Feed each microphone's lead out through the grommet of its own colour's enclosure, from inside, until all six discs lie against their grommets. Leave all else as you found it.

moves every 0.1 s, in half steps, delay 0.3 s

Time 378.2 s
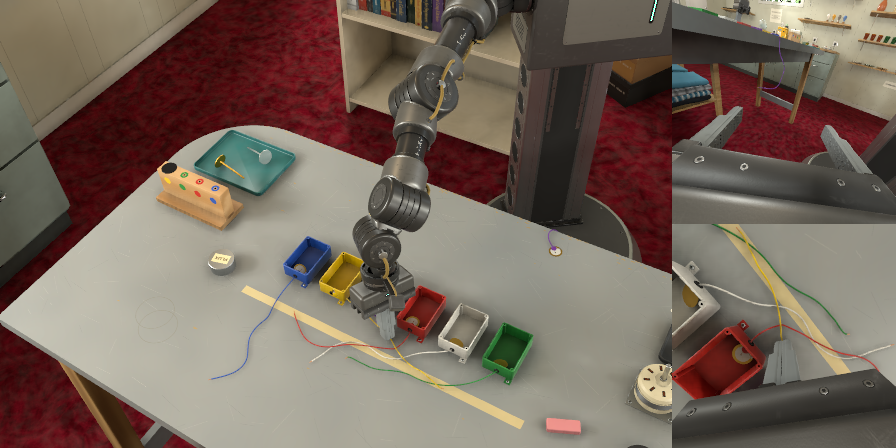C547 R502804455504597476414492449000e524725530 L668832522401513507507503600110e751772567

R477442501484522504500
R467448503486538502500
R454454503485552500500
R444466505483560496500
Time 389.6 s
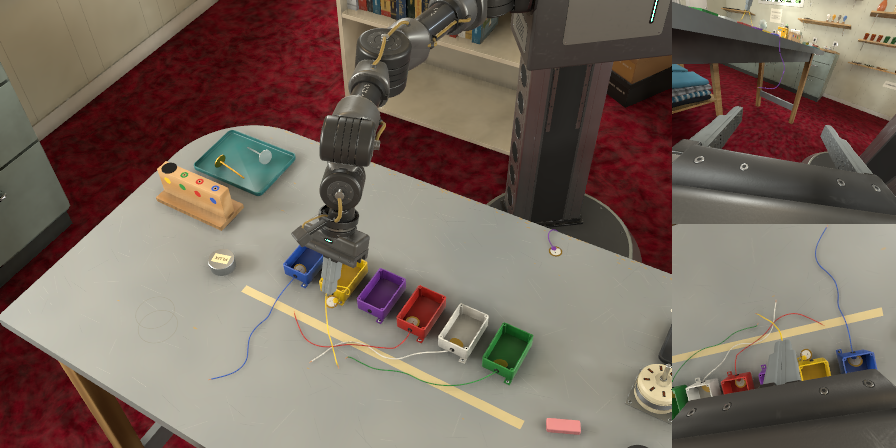C547 R476778463481594470417501555000e506712542 L668832522401513507507503600110e751772567

hold
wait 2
R502500510493500505500
R504496520483500511500
R501490530474500517500
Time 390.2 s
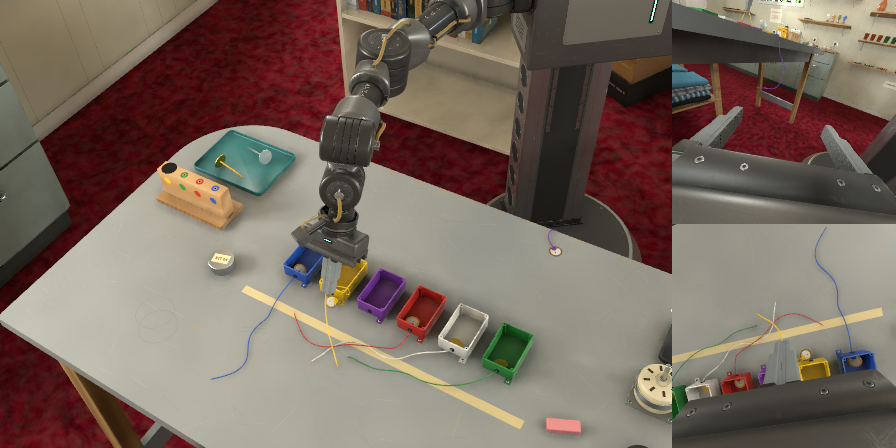C547 R476778463481593470417501555000e506712542 L668832522401513507507503600110e751772567

R503486535471500518500
R507488538468500522500
R509488539466500522500
R509492544466500522500
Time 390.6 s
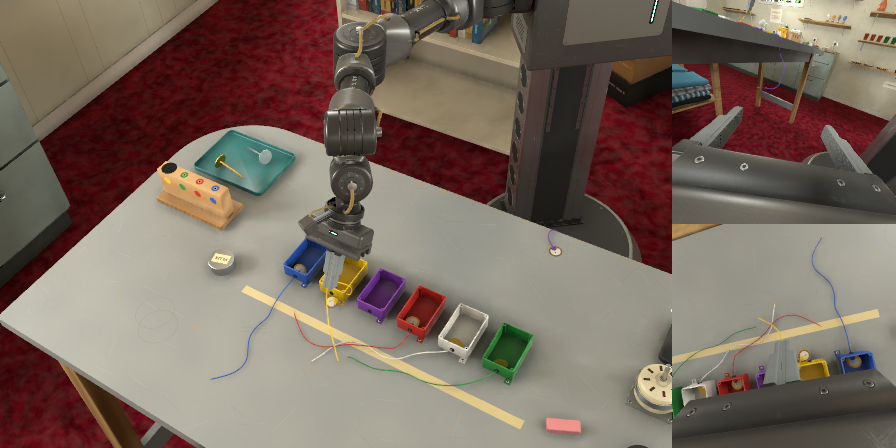C547 R476777466474588461417500555000e494714554 L668832522401513507507503600110e751772567

R506496553468500522500
R505498556469498519500
R504500552473498517500
R502500538481500512500
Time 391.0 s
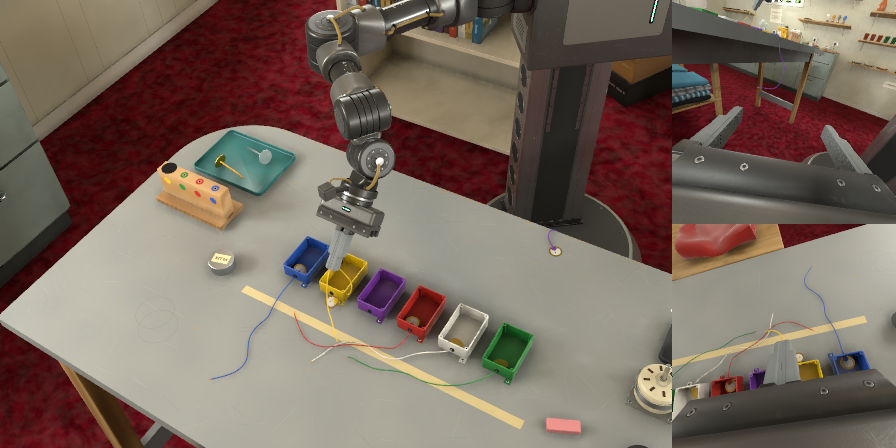C547 R478775475461572442417499556000e481718571 L668832522401513507507503600110e751772567

R501502519491500506500
hold
hold
hold
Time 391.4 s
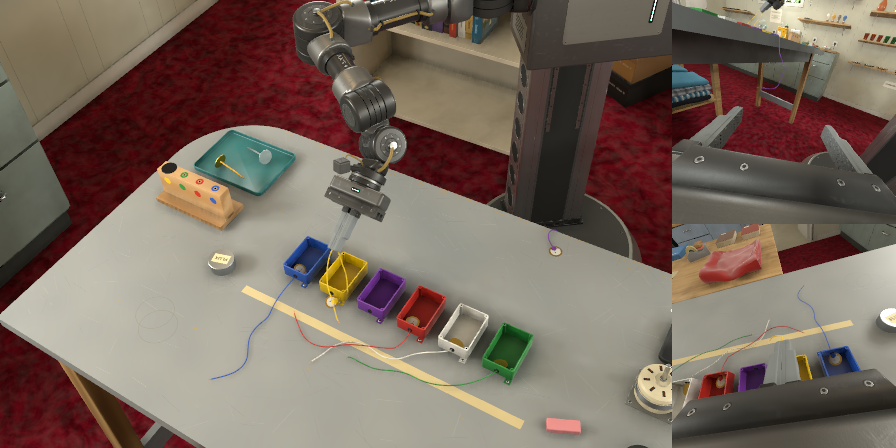C547 R479775485453554430417500556000e475722586 L668832522401513507507503600110e751772567

hold
hold
hold
R502496499
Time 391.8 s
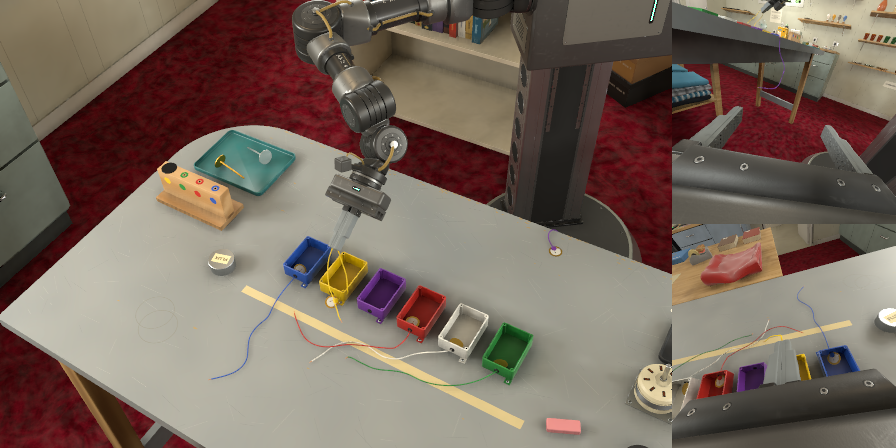C547 R479775486453553430417500556000e475723587 L668832522401513507507503600110e751772567

R500492500498498501500
R501488502
R500488504
R501488502
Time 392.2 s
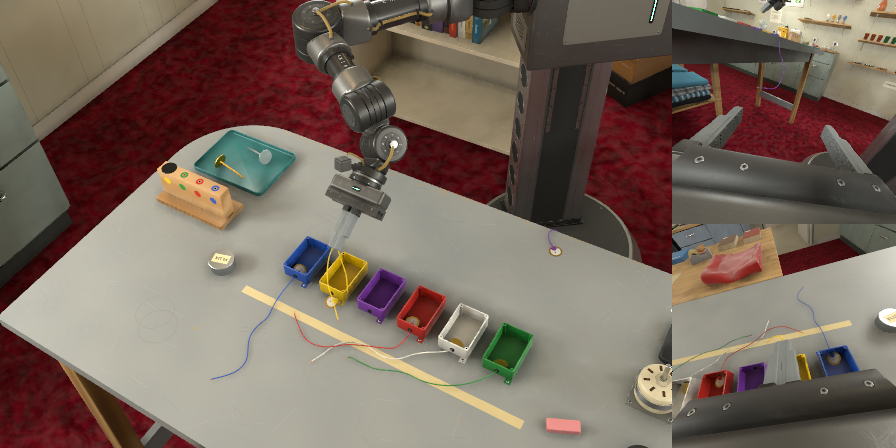C547 R479775486453553430417500556000e475722586 L668832522401513507507503600110e751772567

R499490503
R499488503
R500486504
R500482504
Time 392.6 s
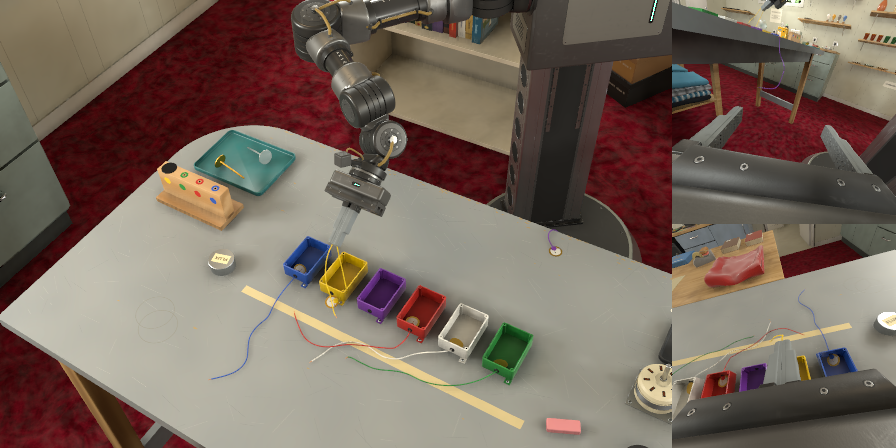C547 R479772486453553429416500555000e474722588 L668832522401513507507503600110e751772567

R500480506
R501498502
hold
hold
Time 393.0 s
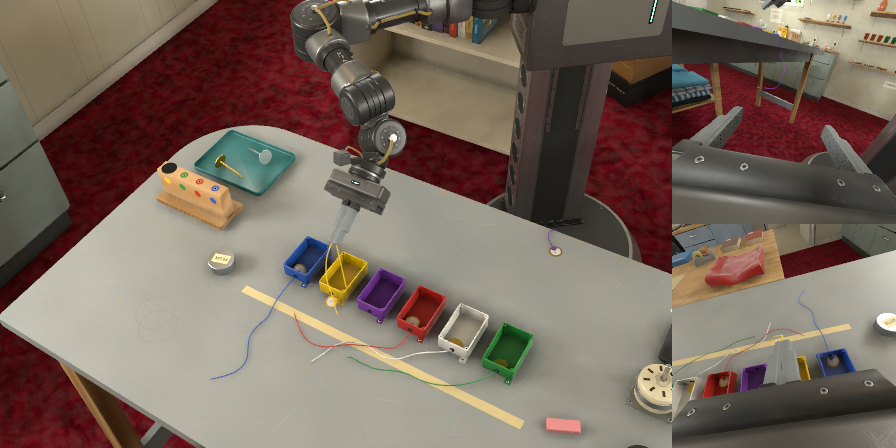C547 R479771486454553429416500554000e474722588 L668832522401513507507503600110e751772567

R501496504500500500500
hold
hold
hold
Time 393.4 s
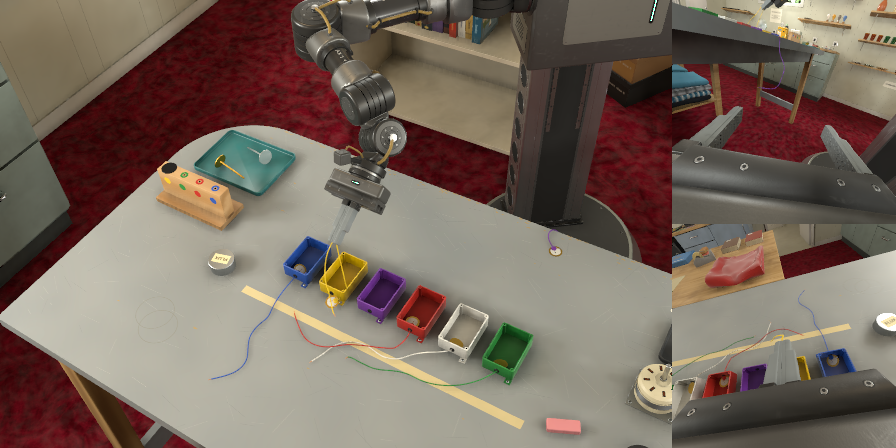C547 R479771486454553429416500555000e474722588 L668832522401513507507503600110e751772567

hold
hold
hold
R502498499500500500500
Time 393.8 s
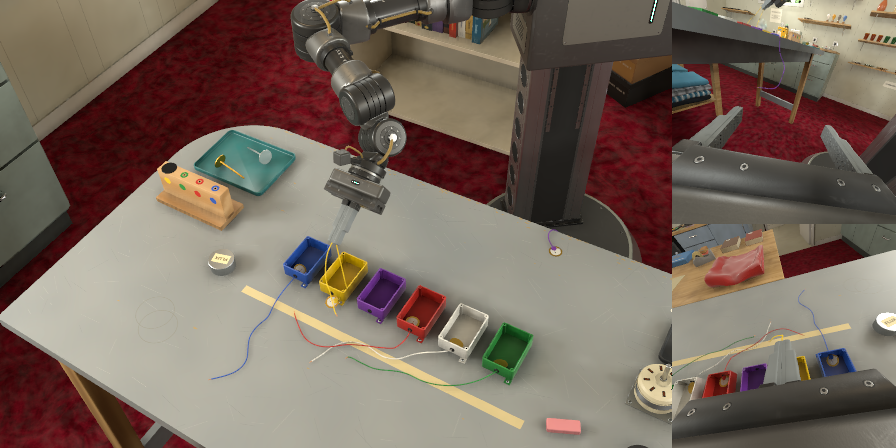C547 R479771486454553429416500555000e474722588 L668832522401513507507503600110e751772567

R506504483509502494500
R512512465517502489500
R517520450526500483500
R518526443529500482500
R520526442533500480500
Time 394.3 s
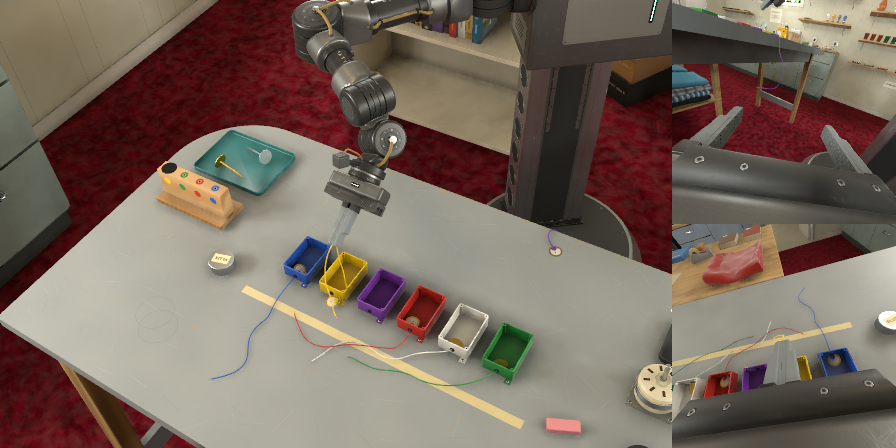C547 R479772484455557431417500555000e475722585 L668832522401513507507503600110e751772567

R523526444535498480500
R526528446535496480500
R525528449535494480500
R523528454532494483500
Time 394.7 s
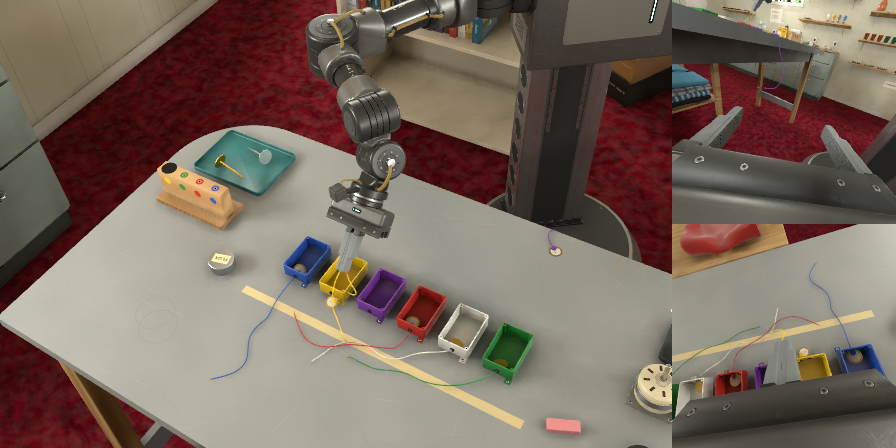C547 R483777472464576445416500555000e483719569 L668832522401513507507503600110e751772567

R520526459530494484500e598482411
R518530469526494485500e615484406
R512520476521496487500e628500410
R508506482e616514430
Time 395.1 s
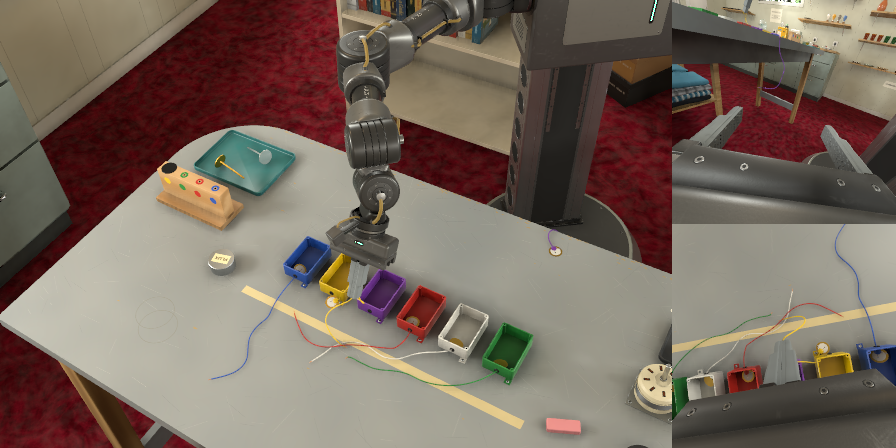C547 R488783462478591464414499551000e497717549 L668832522401513507507503600110e751772567

R504496488503500497500e577514461
R499498496e533506485
hold
hold
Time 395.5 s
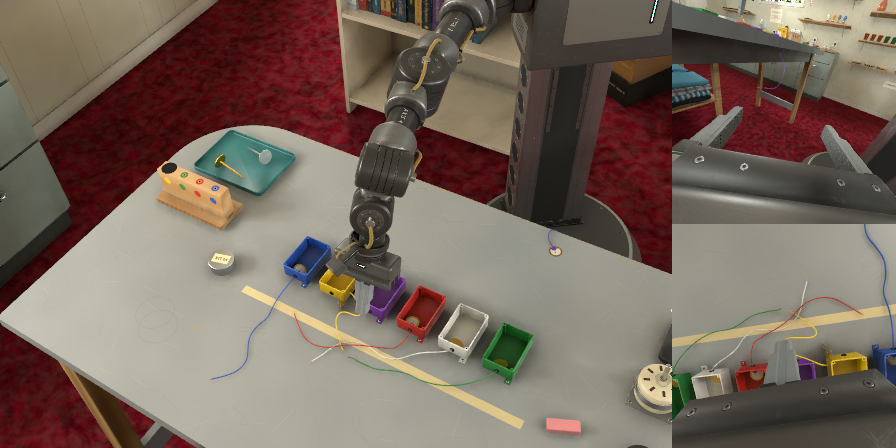C547 R491787457486596475412500548000e522717531 L668832522401513507507503600110e751772567

hold
R500500500
hold
hold
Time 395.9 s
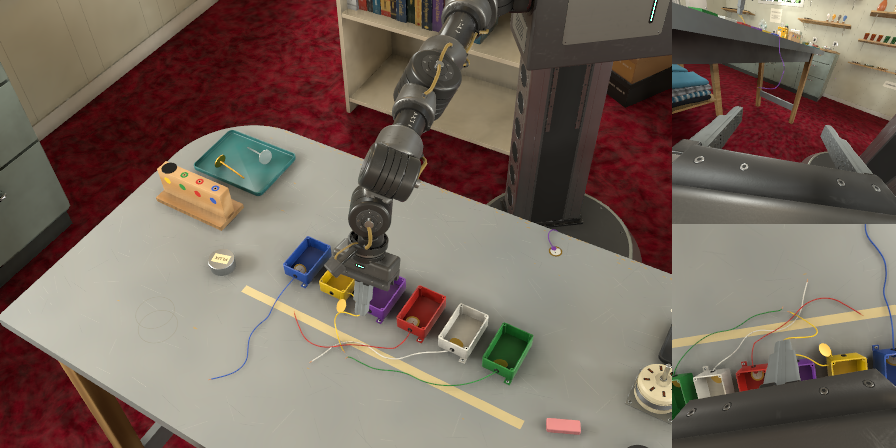C547 R490786457487596475413500548000e526717529 L668832522401513507507503600110e751772567

hold
hold
hold
hold
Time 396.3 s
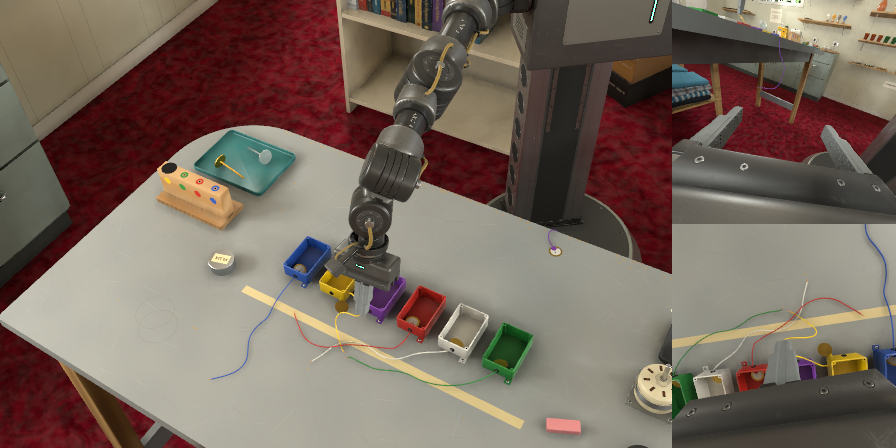C547 R490787457487596475413500548000e526717529 L668832522401513507507503600110e751772567

hold
Re491496504
Re486492508
Re480488510
R497508510497500503500
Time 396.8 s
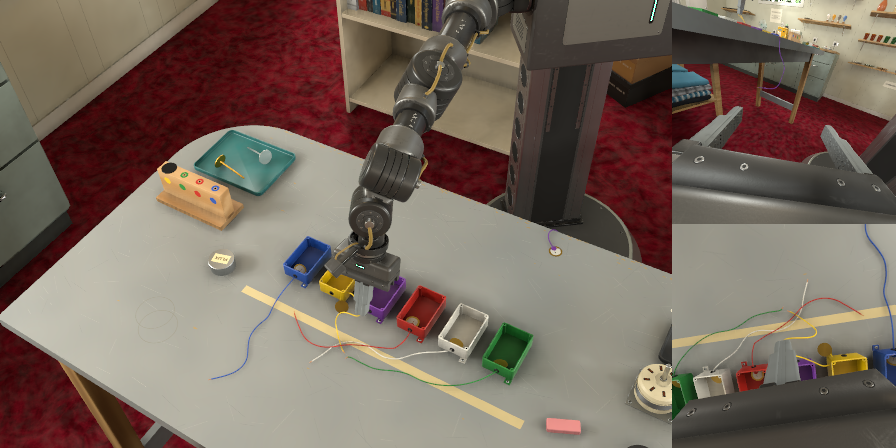C547 R490787457487596475413500549000e526717529 L668832522401513507507503600110e751772567

R495496515488502507500
R490478517480502510500e384494577
R486470523474502515500e391506587
R486472529467502520500e397516591
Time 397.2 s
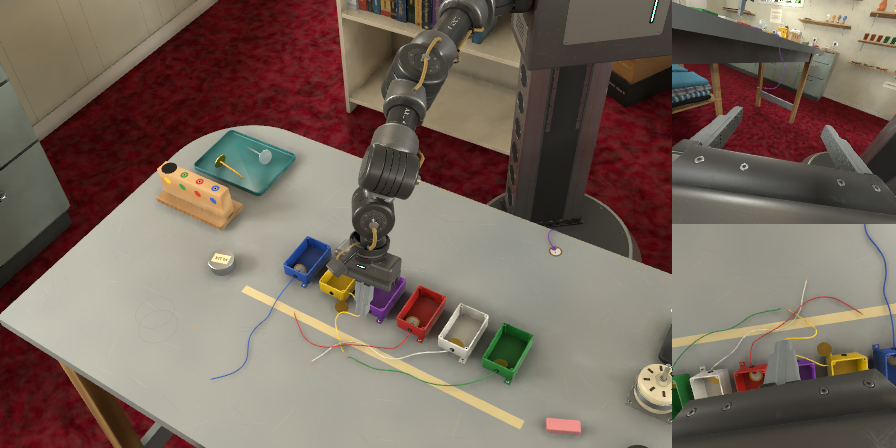C547 R490788458485595474413499549000e520715532 L668832522401512507507503600110e751772567

R486468536461504522500
R487466538458504523500
R487468542458504523500
R487466544458504525500
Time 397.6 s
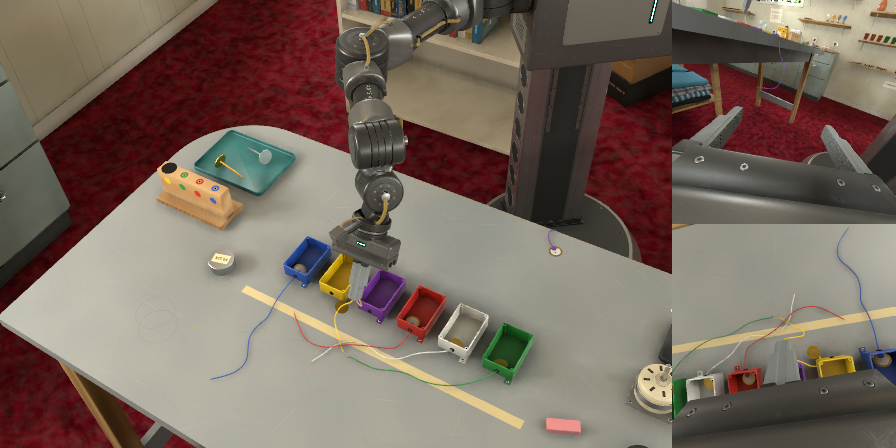C547 R487782463473586456414499551000e497716550 L668832522401513507507503600110e752772567

R487468542462502524500
R488472535467502520500
R493482525477502513500
R496492512
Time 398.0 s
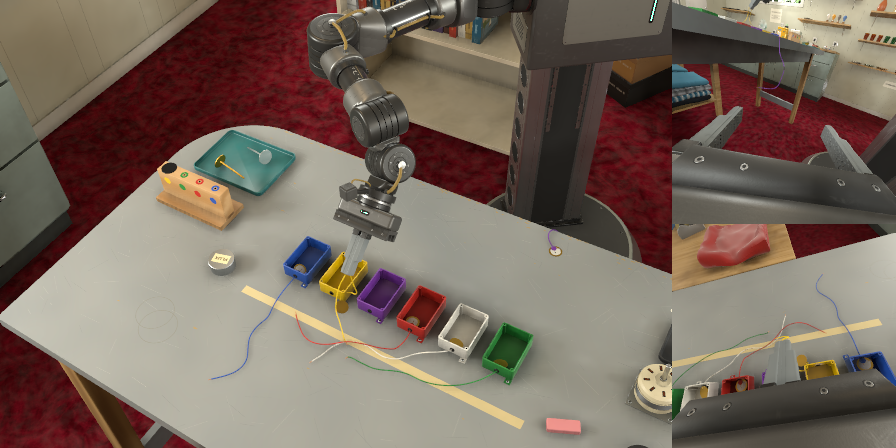C547 R484774472457563435416499554000e483719568 L668832522401513507507503600110e751772567

R501498502
hold
hold
hold
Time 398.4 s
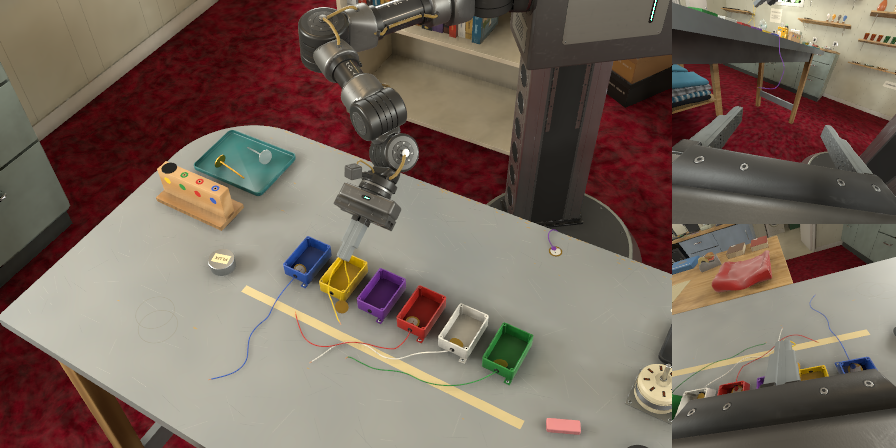C547 R483771476452550428417500555000e478721577 L668832522401513507507503600110e751772567

hold
hold
R499496496
R494492491
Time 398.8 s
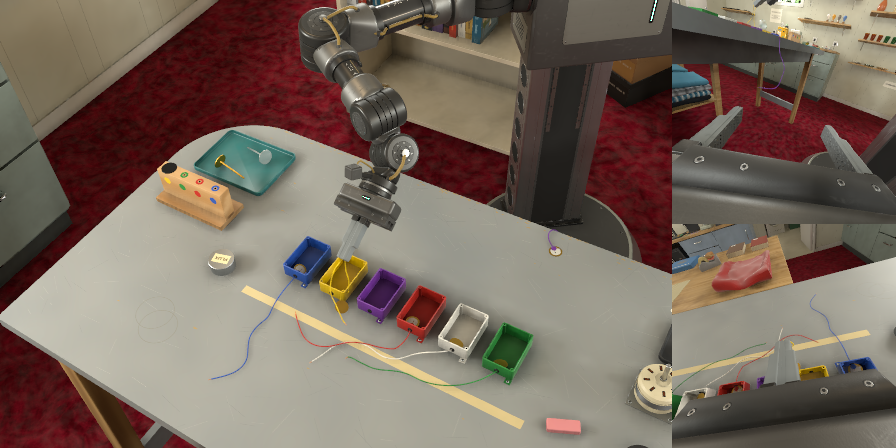C547 R483771476452550428417500555000e478721577 L668832522401513507507503600110e751772567

R494488490
R495488493
R499486498
R501486504498500501500
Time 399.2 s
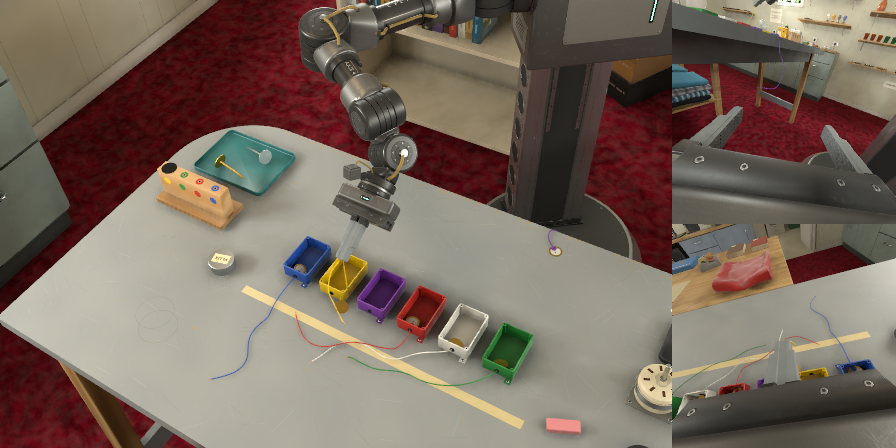C547 R482770475452551428417500555000e478721577 L668832522401513507507503600110e751772567

R507488508
R509488512
R512488513
R510490515
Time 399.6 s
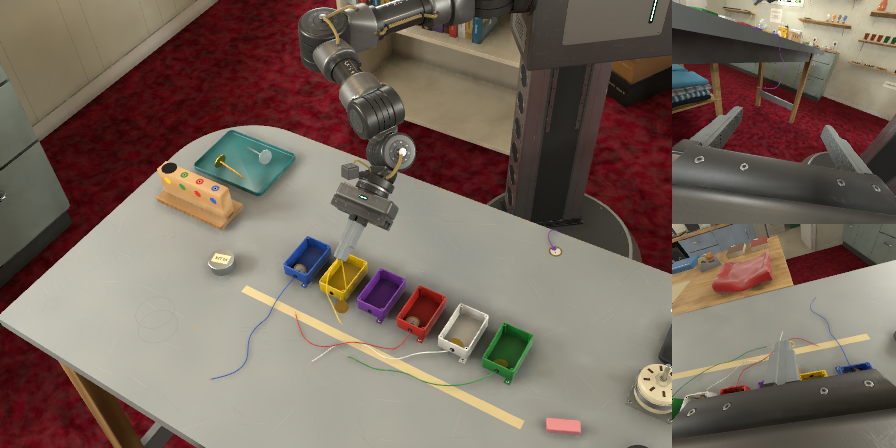C547 R482769474452551428416500555000e478721577 L668832522401513507507503600110e751772567

R510490513
R509486512
hold
R503490501
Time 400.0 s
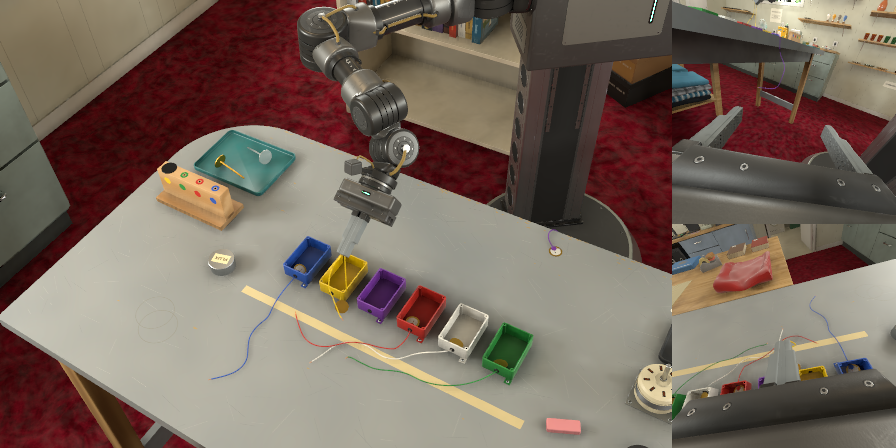C547 R483769477452551428417500555000e478720578 L668832522401513507507503600110e751772567

R499492496
R497490493
R496490491
R496492489
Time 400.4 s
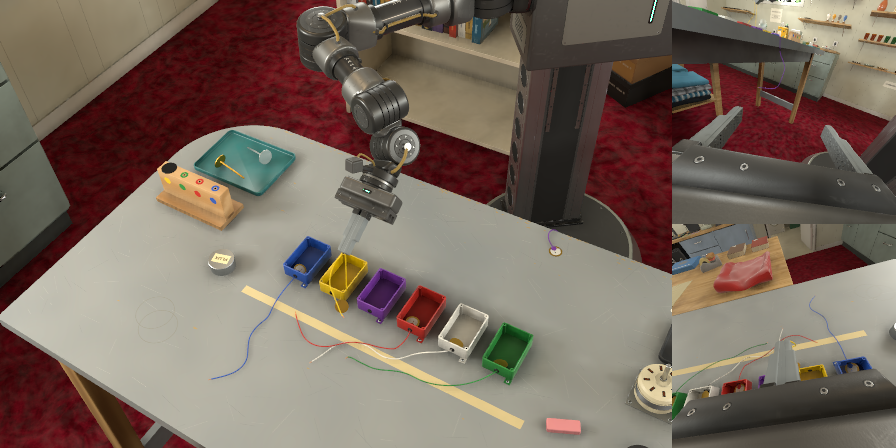C547 R484768477452551428417500555000e478720578 L668832522401513507507503600110e751772567

R497492493
R499490496
R501490502
R504490505
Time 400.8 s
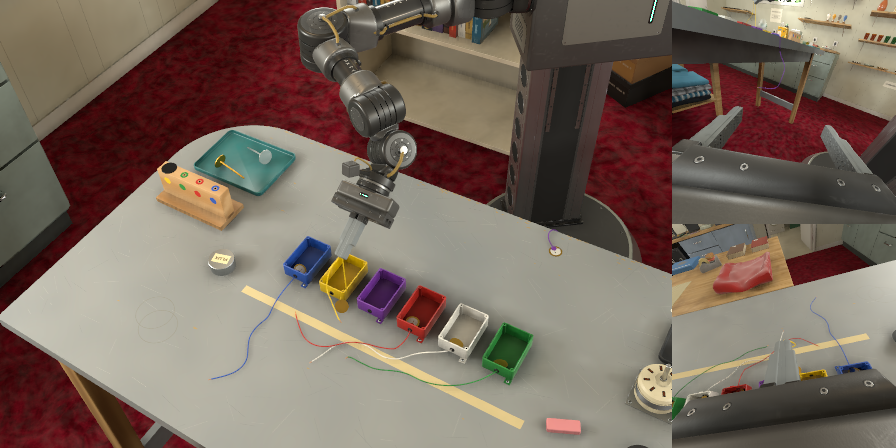C547 R482768474452551428417500555000e478720577 L668832522401513507507503600110e751772567

R508490510
R510490513
R511490517
R511490517
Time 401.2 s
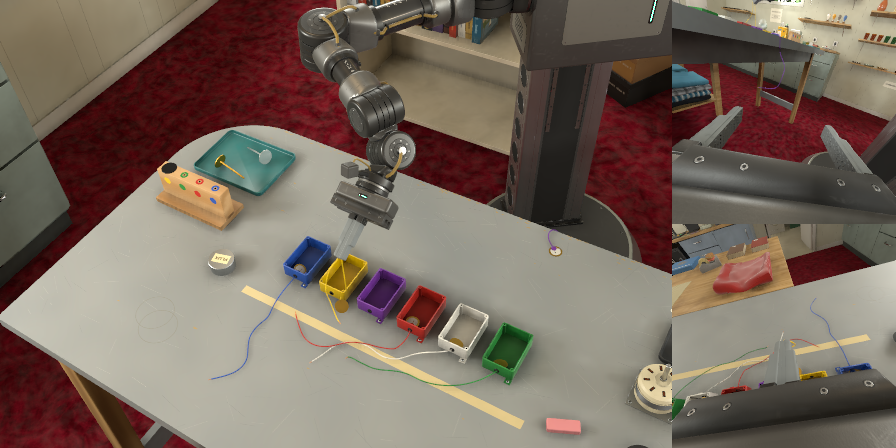C547 R482768474453551428417500555000e478720577 L668832522401513507507503600110e751772567

R510490513
R508490510
hold
R503490501
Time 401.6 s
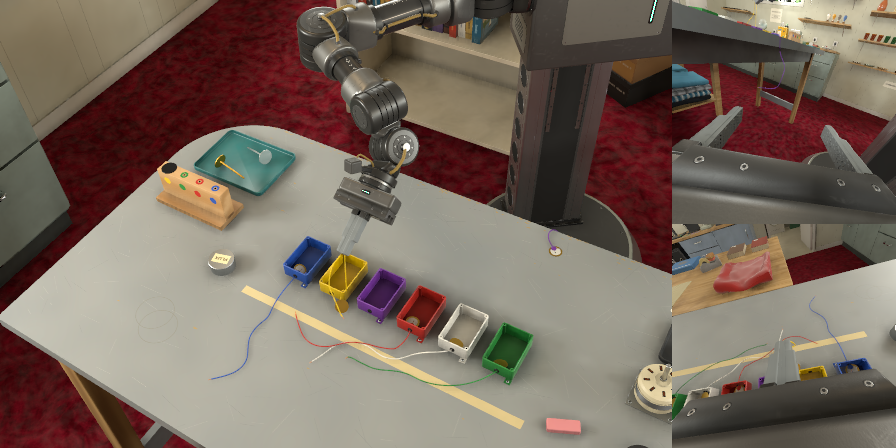C547 R483768477453551428417500555000e478720578 L668832522401513507507503600110e751772567

R500490496
R497492493
hold
R503490501
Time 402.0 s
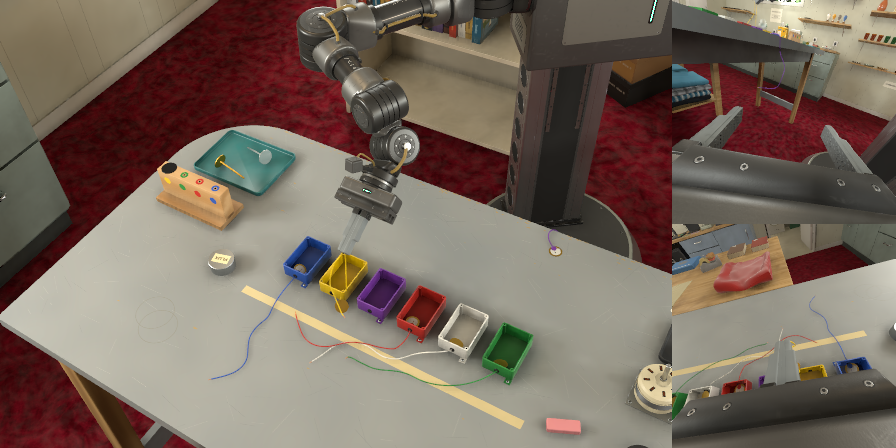C547 R483768477452551428417500555000e478720578 L668832522401513507507503600110e751772567

R503490503
hold
hold
hold
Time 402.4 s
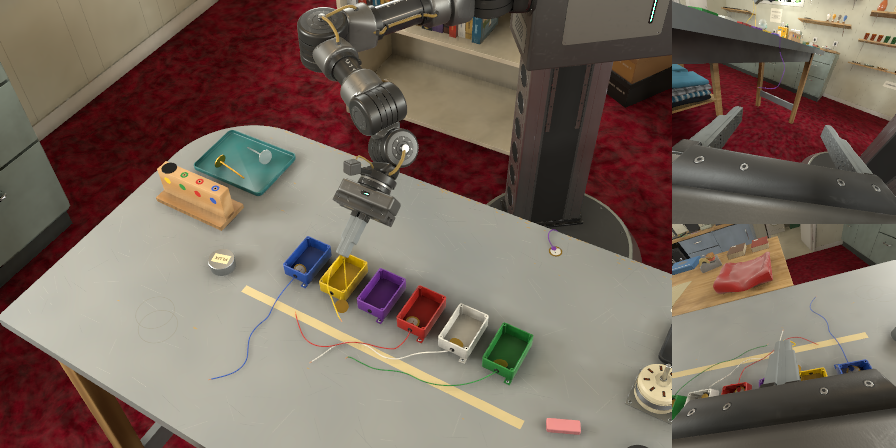C547 R483768476453551428417500555000e478721577 L668832522401513507507503600110e751772567

hold
hold
R503490503497500503500
hold
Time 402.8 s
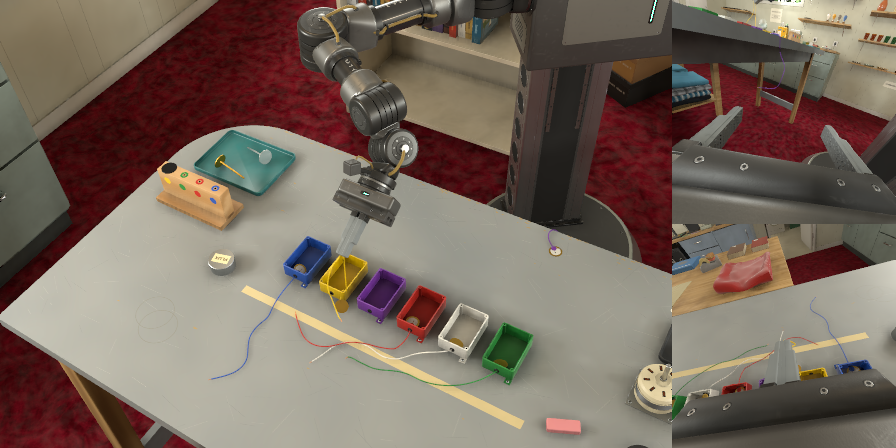C547 R483768476453551428417500555000e478721577 L668832522401513507507503600110e751772567

R504496500500498500500
R504508490507496495500
R506522478514492492500
R507540469522488489500
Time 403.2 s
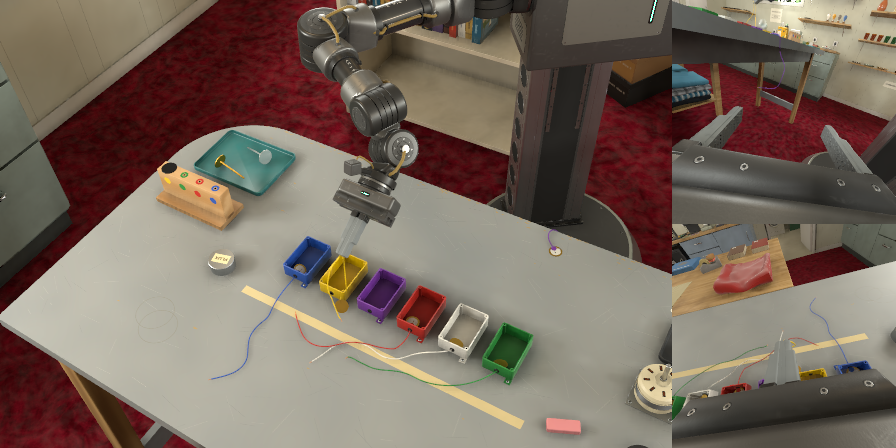C547 R483768476452550428417499555000e478721577 L668832522401513507507503600110e751772567

R507554463527486487500
R506566461531484485500
R512564465530484488500
R516560470528482489500
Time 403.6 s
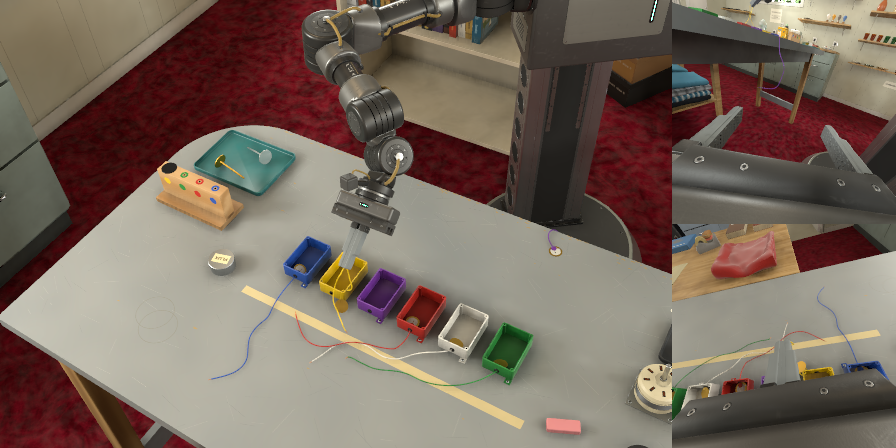C547 R484774470460561432413499550000e480721573 L668832522401513507507503600110e751772567

R521556472528480489500
R519556473526478490500
R519552473524480490500
R515544479519482493500
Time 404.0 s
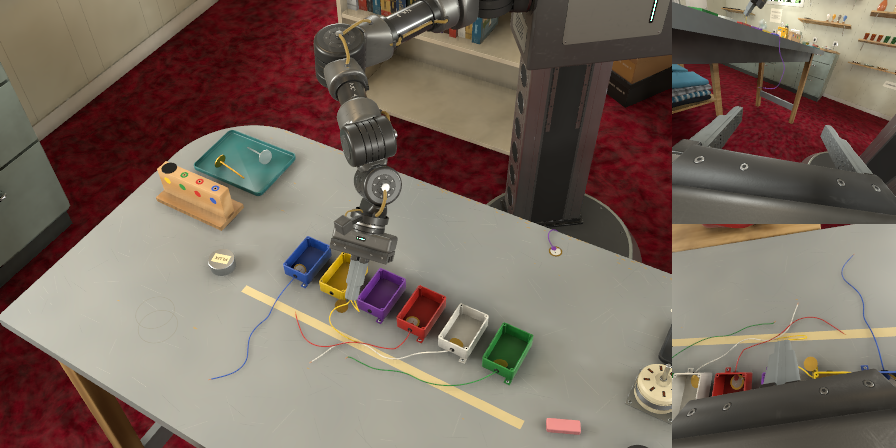C547 R486787463474577442408498538000e486722563 L668832522401513507507503600110e751772567

R512530487513488495533
R505514496
R502502499502498499500
hold
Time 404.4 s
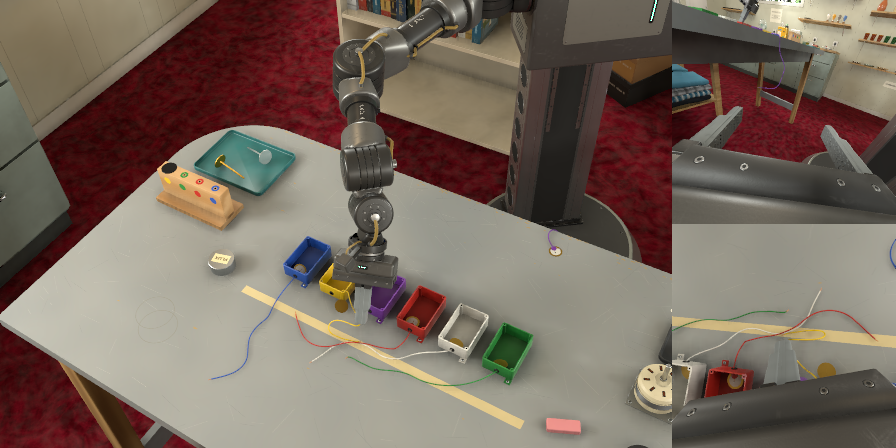C547 R490797458487587452403499525000e495724552 L668832522401513507507503600110e751772567

hold
hold
R500494500
R500478500
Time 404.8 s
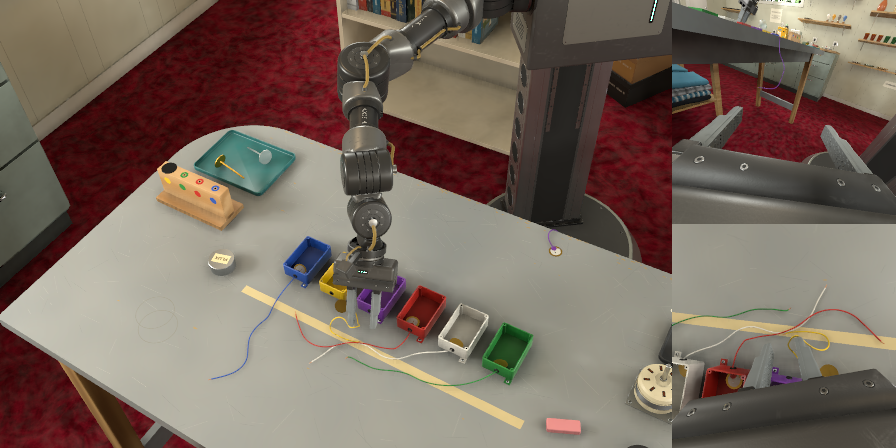C547 R490798457488588454403500523033e497724550 L668832522401513507507503600110e751772567

R497466503502502499511
R493464509506506498500
R485474521510514494500
R473486535516524491500
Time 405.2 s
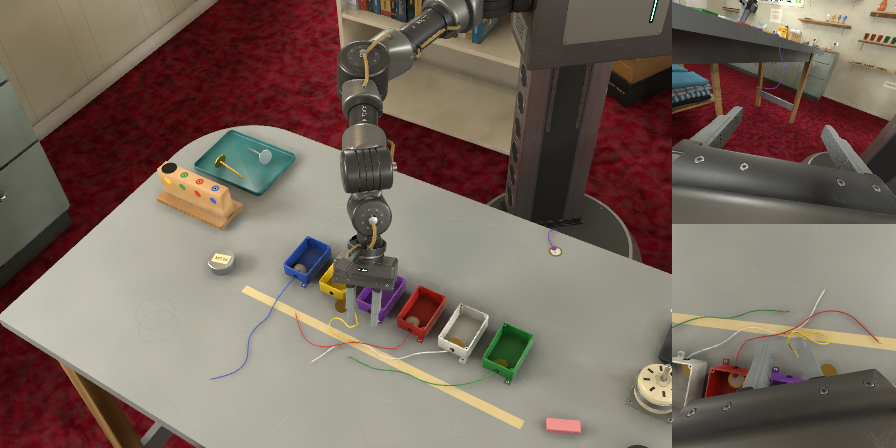C547 R490795457488588454403500523033e497724550 L668832522401513507507503600110e751772567

R462498545520532490500
R459504549522536489500
R466504544520532490500
R476502531515524494500
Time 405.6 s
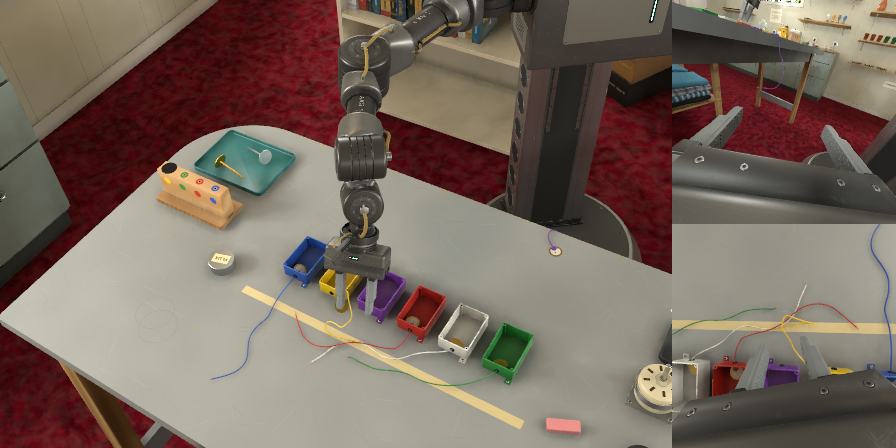C547 R486791463487592463407502536044e497720549 L668832522401513507507503600110e751772567

R486500519510514498500
R493500509506506500500
R498500505
hold
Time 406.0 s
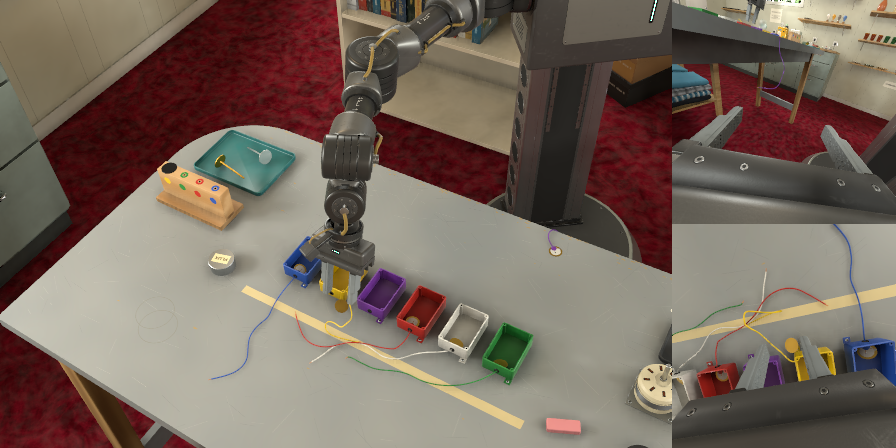C547 R480792471487596476416502554044e501719546 L668832522401513507507503600110e751772567

hold
hold
hold
hold
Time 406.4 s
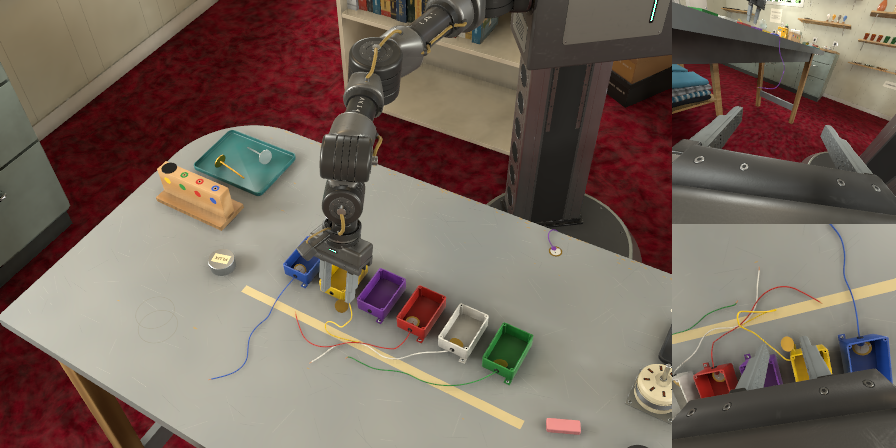C547 R479792471487597478417501555044e502718544 L668832522401513507507503600110e751772567

R505502496499486503475
R510504492498470505500
R513506490498458505500
R517506489496454506500
R517506489495452509500
R517506489496454510500
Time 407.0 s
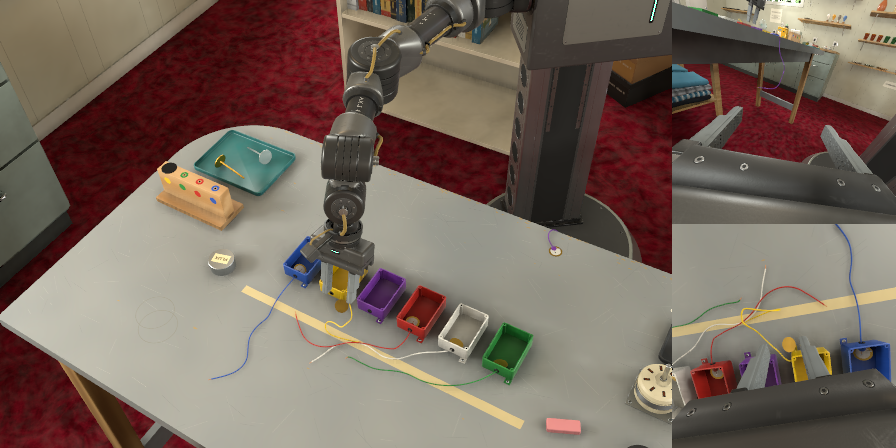C547 R480792471487596477411500547034e501719545 L668832522401513507507503600110e751772567

R514506488495456509500
R513508488495462509500
R506520489496476506500
R504530488499488503500
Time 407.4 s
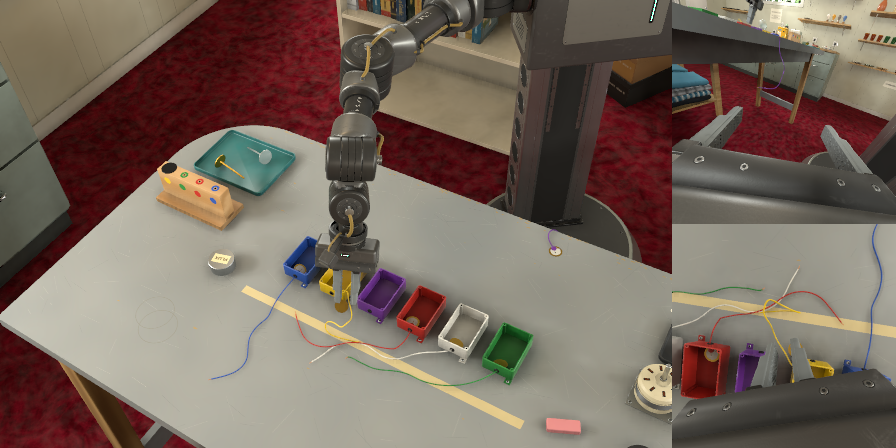C547 R483793468491595471401495515019e499719548 L668832522401513507507503600110e751772567

R501534487
R499530487
R497518493
R499506498498500501481
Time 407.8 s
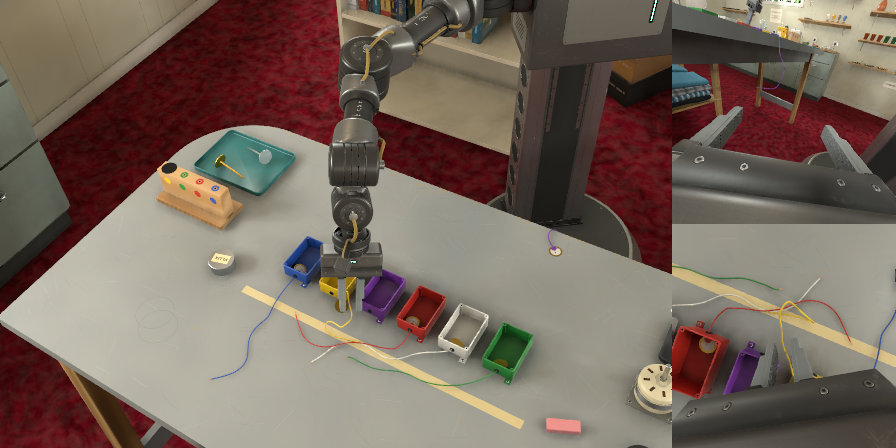C547 R485797466493594467400491496019e498721548 L668832522401513507507503600110e751772567

hold
hold
hold
hold
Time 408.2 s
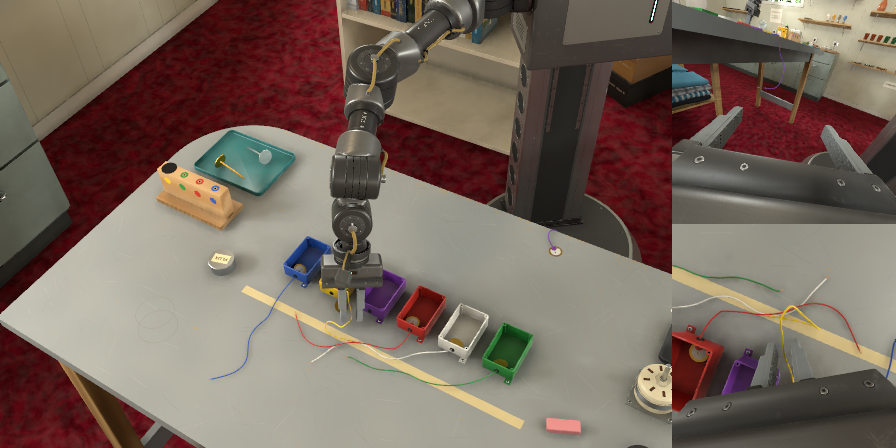C547 R485802464493594467401491496019e500724546 L668832522401513507507503600110e751772567

hold
hold
R499492503492506501500
R498482505484510502500e455490544
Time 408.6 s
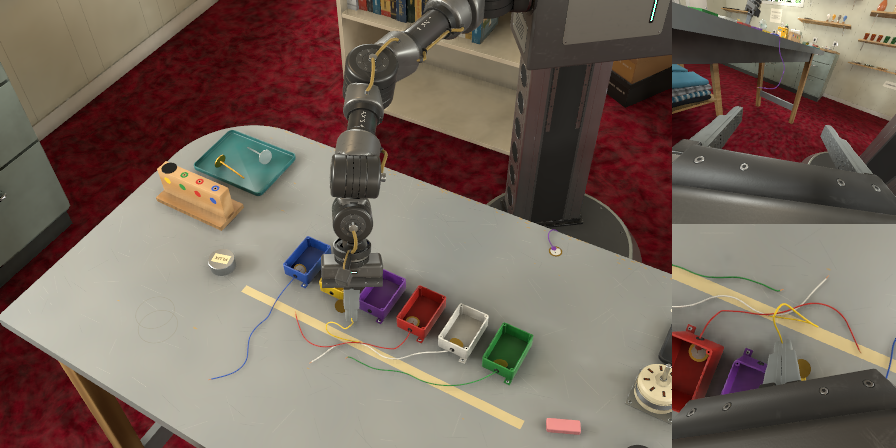C547 R485802464492594466401490496000e500724546 L668832522401513507507503600110e751772567

R497476510479514502500
R497474510477514503500
R497478510475514503500
R497480510475514503500
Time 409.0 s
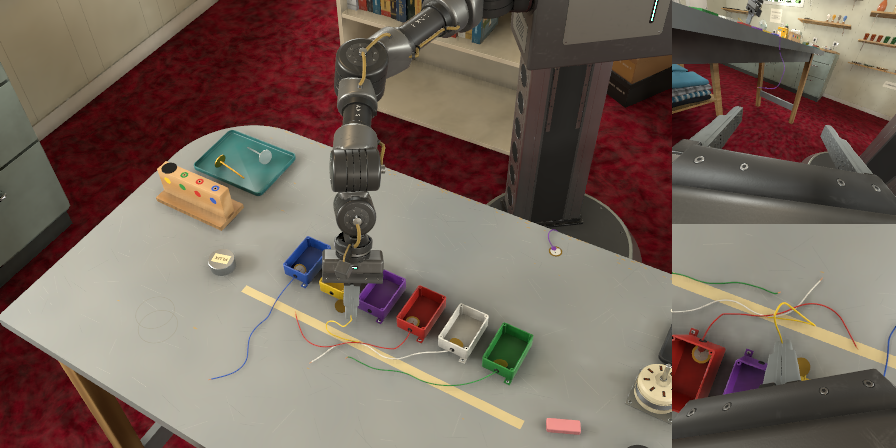C547 R484799465490591460401489501000e496723551 L668832522401513507507503600110e751772567

R499484513477516503500
R497486514478516504500
R495488515478514504500
R495488515478514504500
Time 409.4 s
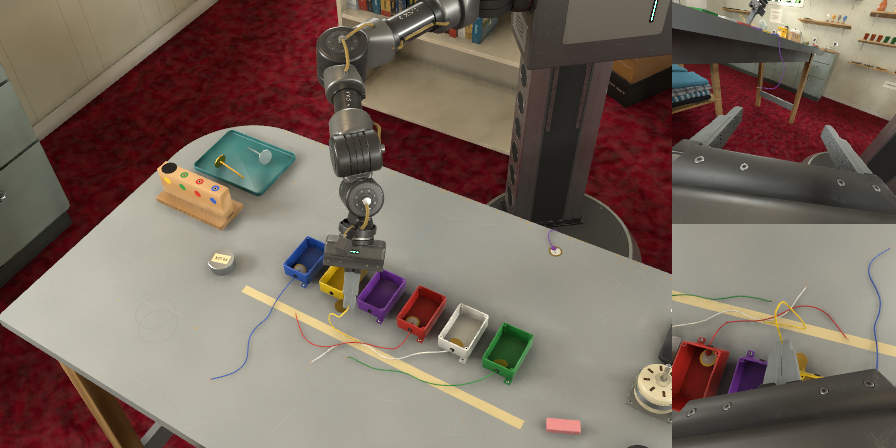C547 R484795467482583447402488514000e487723562 L668832522401513507507503600110e751772567

R496490517478514504500
R498488516476514505500
R497490514477512503500
R496490512479510502500
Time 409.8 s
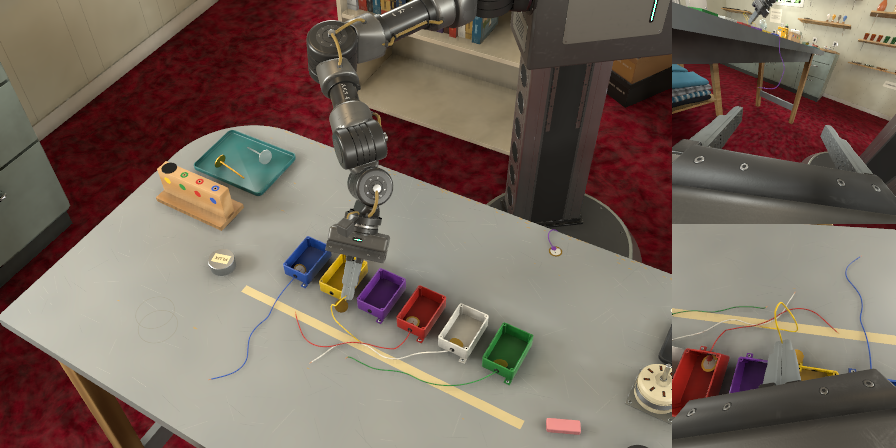C547 R483792470473573437404488526000e482724570 L668832522401513507507503600110e751772567

R497494508
hold
hold
R500500500
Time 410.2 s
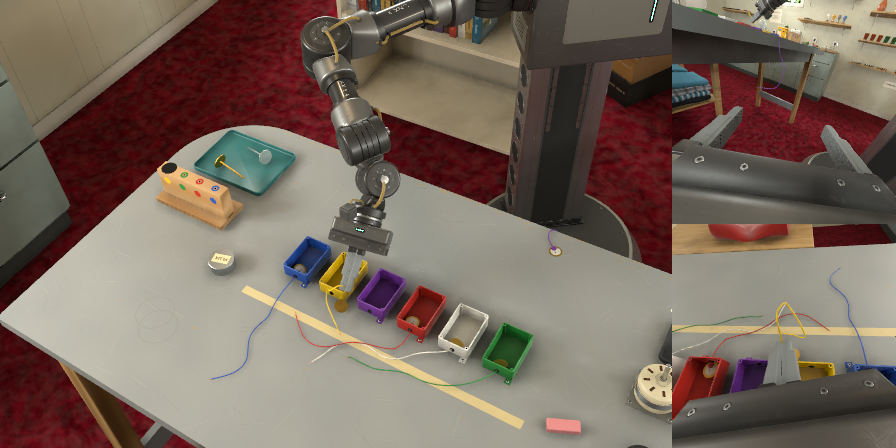C547 R483790473466562429407490536000e479726576 L668832522401513507507503600110e751772567

hold
hold
R500496500498500501500
R499494498
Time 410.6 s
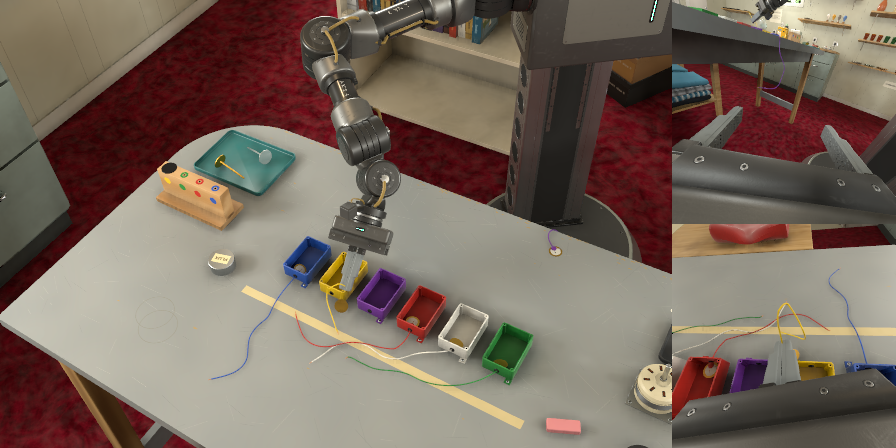C547 R483790473466562429407490536000e478726577 L668832522401513507507503600110e751772567

R497492499
R498492501
R498490501
R500490500
R500490500
